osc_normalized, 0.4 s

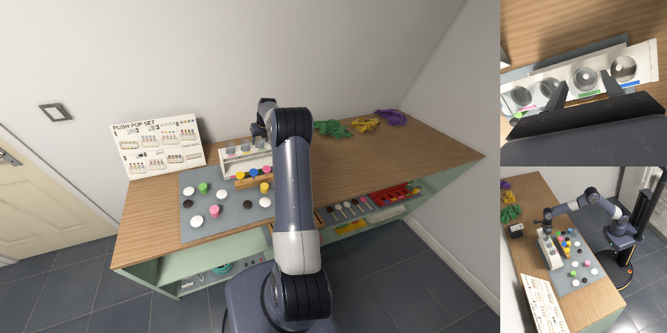R 701 -127 191, 26 1 -97, 2 -100 0, 64. Base. Head -17 46. Camera 20 130 743, 67 -20 -72, -28 -96 0

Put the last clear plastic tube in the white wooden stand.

[-0.364, -0.051, 0.159, 0.000, 0.000, 0.000, -0.17, 0.000, 0.000, 0.000, 0.000, 0.000]
